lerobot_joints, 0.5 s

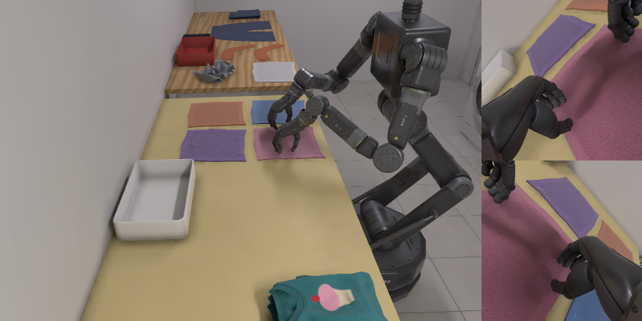R joints 26 23 -43 113 13 -82 36, 442 -83 30, 0 0 -100, 97 22 0, 32, tips 15 23 124, 21 70 125, 4 71 125, -13 71 121, -28 73 109. L joints 17 19 -31 115 9 -84 26, 438 111 30, 0 0 -100, -98 19 0, 32, tips 15 -23 124, 21 -70 125, 4 -70 125, -12 -71 121, -27 -73 109. Torso joints 302. Base. Camera 615 1455 823, 0 -85 -53, -100 1 -3
{"right_j1.pos": 25.8, "right_j2.pos": 23.2, "right_j3.pos": -43.0, "right_j4.pos": 112.9, "right_j5.pos": 13.0, "right_j6.pos": -82.1, "right_j7.pos": 36.2, "right_grip.pos": 34, "right_thumb_x.pos": 14.8, "right_thumb_y.pos": 23.1, "right_thumb_z.pos": 124.4, "right_index_x.pos": 20.7, "right_index_y.pos": 70.2, "right_index_z.pos": 125.1, "right_middle_x.pos": 3.9, "right_middle_y.pos": 70.5, "right_middle_z.pos": 125.3, "right_ring_x.pos": -12.7, "right_ring_y.pos": 70.8, "right_ring_z.pos": 121.3, "right_little_x.pos": -27.9, "right_little_y.pos": 72.6, "right_little_z.pos": 109.2, "left_j1.pos": 17.4, "left_j2.pos": 18.6, "left_j3.pos": -30.7, "left_j4.pos": 115.2, "left_j5.pos": 9.5, "left_j6.pos": -83.8, "left_j7.pos": 25.6, "left_grip.pos": 33, "left_thumb_x.pos": 15.1, "left_thumb_y.pos": -23.3, "left_thumb_z.pos": 124.4, "left_index_x.pos": 21.1, "left_index_y.pos": -70.2, "left_index_z.pos": 125.3, "left_middle_x.pos": 3.8, "left_middle_y.pos": -70.4, "left_middle_z.pos": 125.2, "left_ring_x.pos": -12.4, "left_ring_y.pos": -70.8, "left_ring_z.pos": 121.3, "left_little_x.pos": -27.3, "left_little_y.pos": -73.1, "left_little_z.pos": 108.9, "t1.pos": 302.5, "forward.pos": 0.0, "left.pos": 0.0, "turn_left.pos": 0.0}

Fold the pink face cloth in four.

{"right_j1.pos": 24.7, "right_j2.pos": 23.2, "right_j3.pos": -43.5, "right_j4.pos": 111.4, "right_j5.pos": 12.1, "right_j6.pos": -79.9, "right_j7.pos": 36.2, "right_grip.pos": 34, "right_thumb_x.pos": 14.8, "right_thumb_y.pos": 23.2, "right_thumb_z.pos": 124.4, "right_index_x.pos": 20.7, "right_index_y.pos": 70.2, "right_index_z.pos": 125.1, "right_middle_x.pos": 3.8, "right_middle_y.pos": 70.5, "right_middle_z.pos": 125.4, "right_ring_x.pos": -12.8, "right_ring_y.pos": 70.8, "right_ring_z.pos": 121.3, "right_little_x.pos": -27.8, "right_little_y.pos": 72.8, "right_little_z.pos": 109.3, "left_j1.pos": 16.2, "left_j2.pos": 18.7, "left_j3.pos": -31.0, "left_j4.pos": 113.8, "left_j5.pos": 8.8, "left_j6.pos": -81.4, "left_j7.pos": 25.6, "left_grip.pos": 33, "left_thumb_x.pos": 15.2, "left_thumb_y.pos": -23.4, "left_thumb_z.pos": 124.4, "left_index_x.pos": 21.2, "left_index_y.pos": -71.0, "left_index_z.pos": 125.3, "left_middle_x.pos": 3.9, "left_middle_y.pos": -70.9, "left_middle_z.pos": 125.4, "left_ring_x.pos": -12.4, "left_ring_y.pos": -70.8, "left_ring_z.pos": 121.2, "left_little_x.pos": -27.2, "left_little_y.pos": -73.2, "left_little_z.pos": 108.8, "t1.pos": 302.4, "forward.pos": 0.0, "left.pos": 0.2, "turn_left.pos": 0.0}
